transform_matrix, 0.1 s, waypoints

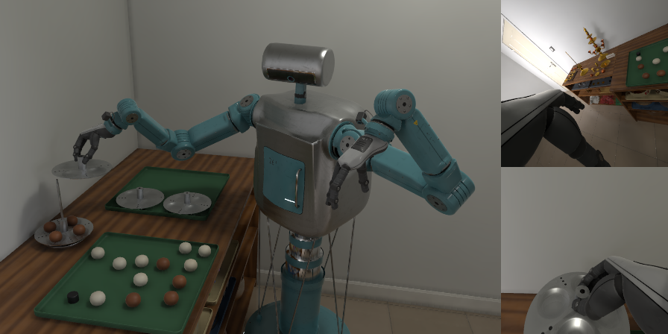R 656 -419 282, 55 20 -81, 34 -94 0, 17, tips 15 31 124, 21 62 125, 4 64 124. L 358 440 402, 0 0 -100, -100 0 0, 96, tips 15 12 123, 21 -106 124, 4 -106 125. Base. Camera 1117 1003 841, -59 -71 -38, -77 63 2
right matrix: 0.763 0.339 0.550 0.656 0.272 -0.941 0.202 -0.419 0.586 -0.005 -0.811 0.282; gripper: 0.017; thumb: 0.015 0.031 0.124; index: 0.021 0.062 0.125; middle: 0.004 0.064 0.124
left matrix: -0.001 -1.000 0.001 0.358 -1.000 0.001 0.000 0.440 0.000 -0.001 -1.000 0.402; gripper: 0.096; thumb: 0.015 0.012 0.123; index: 0.021 -0.106 0.124; middle: 0.004 -0.106 0.125
base: 0.000 0.000 0.000

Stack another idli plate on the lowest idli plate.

right matrix: 0.763 0.339 0.551 0.720 0.271 -0.941 0.204 -0.443 0.587 -0.007 -0.810 0.279; gripper: 0.002; thumb: 0.017 0.050 0.117; index: 0.021 0.050 0.120; middle: 0.005 0.057 0.122
left matrix: -0.001 -1.000 0.001 0.358 -1.000 0.001 -0.001 0.440 0.001 -0.001 -1.000 0.401
